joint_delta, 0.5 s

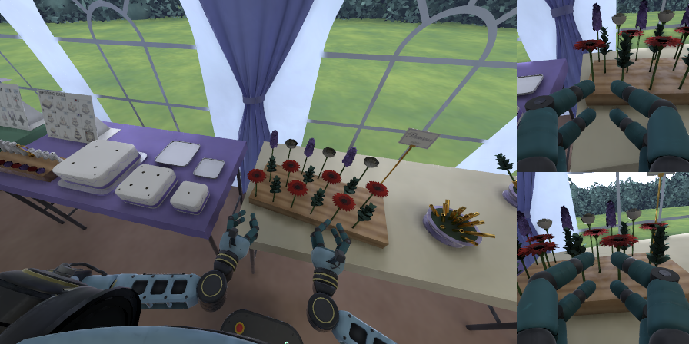R joints 4 39 -69 118 105 78 14, 423 -137 171, 99 -13 0, -13 -99 -10, 16, tips 19 -16 131, 19 16 131, -19 16 131, -19 -16 131. L joints 2 49 -70 129 116 69 -1, 394 128 161, 98 -7 -19, -9 -99 -7, 16, tips 19 16 131, 19 -16 131, -19 -16 131, -19 16 131. Torso joints 740. Base. Camera 129 24 681, 67 17 -72, 24 -97 0

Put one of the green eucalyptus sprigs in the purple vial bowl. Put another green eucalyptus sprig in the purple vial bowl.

R500498499499500500498499t500500500i500500500m500500500r500501500 L499503501500500499503501t500500500i500500500m500499500r500501500 B498511501
